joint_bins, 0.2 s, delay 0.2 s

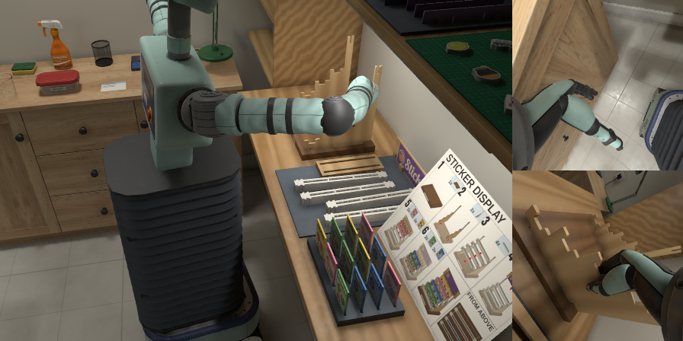R joints 94 58 -91 92 131 -41 -50, 550 -91 974, 31 4 -95, -7 100 2, 2, tips 13 32 105, 18 49 106, 4 46 106. L joints 28 107 -111 129 6 -28 166, 68 431 751, -24 -52 -82, -34 -74 57, 81, tips 13 10 103, 18 -89 104, 3 -90 105. Torso joints 252. Base. Camera -162 -1284 1844, 24 75 -62, 95 -32 -1

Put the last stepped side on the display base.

127 127 128 127 127 129 127 0 128 128 128 128 128 128 128 128 128 128 128 128 128 128 128 128 255 128 128 128 128 128 128 128 128 128 128 128 128 128
